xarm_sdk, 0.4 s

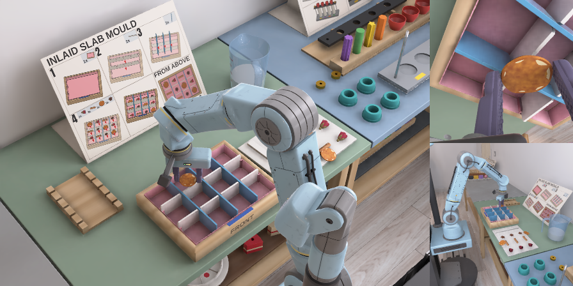R 480 42 871, 0 0 -100, -71 -71 0, 43. Base. Camera -341 642 2014, 53 -46 -71, -65 -76 0
arm.set_servo_cartesian([479.9, 42.2, 871.2, 179.8, -0.2, -45.0])
arm.set_gripper_position(504)
base.move(0.0, 0.0, 0.0)

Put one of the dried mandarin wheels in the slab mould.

arm.set_servo_cartesian([508.4, 101.7, 863.8, 180.1, -0.1, -45.0])
arm.set_gripper_position(413)
base.move(0.0, -0.2, 0.0)
